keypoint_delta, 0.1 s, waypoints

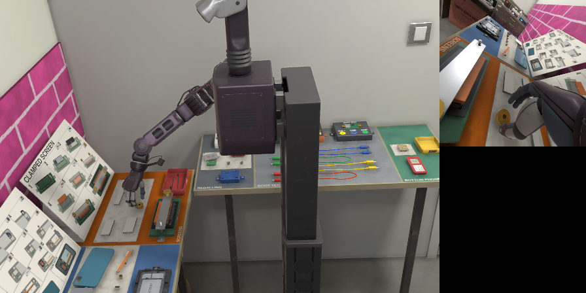R -384 1039 1390, 0 100 0, -46 0 -89, 37, tips 12 14 105, 20 64 105, 5 64 106, -8 34 55, -18 33 50. Base. Camera 1072, -4 51 86, 100 8 0

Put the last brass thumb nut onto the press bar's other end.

R500516502502500504498500496t500500500i501500500m500500500r500500499l500500500 B501500500
